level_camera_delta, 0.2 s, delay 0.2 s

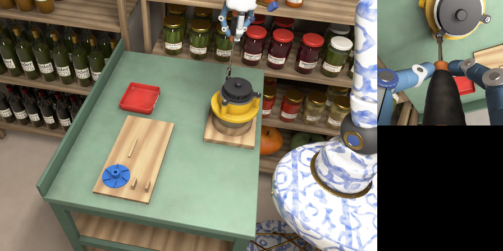R 155 551 880, -3 100 -1, -86 -3 -50, 19, tips 0 -15 146, 17 9 146, -15 9 146. Base. Camera 879, 2 73 68, 100 -3 0

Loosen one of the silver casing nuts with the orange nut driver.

R501500498499612500485t501511495i474488483m527492484 B500500500
